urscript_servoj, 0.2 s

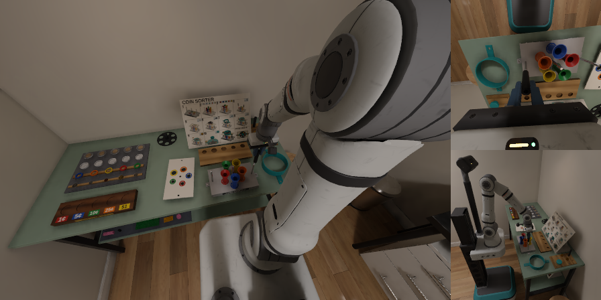R joints 12 1 137 3 37 -18, 394 -63 221, 10 1 -99, -7 100 0, 17. Torso joints 522. Base. Camera -1 139 748, 63 -9 -77, -14 -99 0
servoj([0.2072, 0.0102, 2.3955, 0.0515, 0.6389, -0.3120])
rq_move(216)
set_torso([0.522])
set_base([0.000, 0.000, 0.0000])

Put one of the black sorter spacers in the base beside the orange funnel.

servoj([0.2017, 0.0247, 2.3932, 0.0506, 0.6259, -0.2997])
rq_move(229)
set_base([0.000, 0.000, 0.0002])
